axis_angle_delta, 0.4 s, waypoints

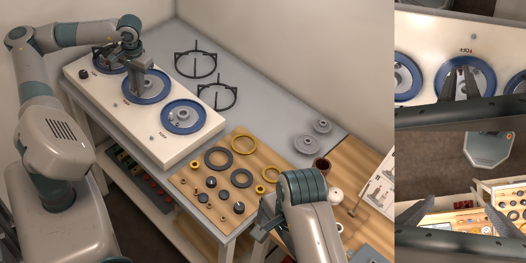R 431 -261 274, 0 0 -100, 0 100 0, 128. L 394 532 92, 0 0 -100, -53 85 0, 18. Base. Camera 108 -522 1135, 28 58 -77, 90 -44 0

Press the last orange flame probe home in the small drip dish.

right position: 0.0 0.0 0.0; rotation: 0.36 0.93 0.05 0.1
left position: 0.0 0.1 0.6; rotation: -0.08 0.98 -0.19 0.2
base: 0.0 0.0 0.0
